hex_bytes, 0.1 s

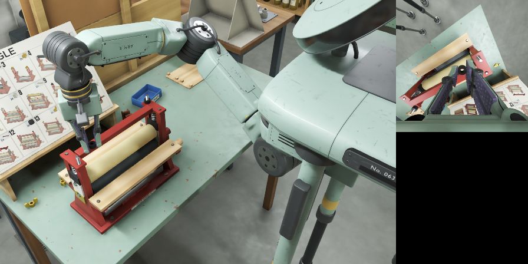R -259 636 668, 1 100 1, -95 1 -30, 17. Base. Camera 928, 0 67 74, 100 0 0

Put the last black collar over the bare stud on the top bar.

8438897FF7FB7F47ECFEA800800800
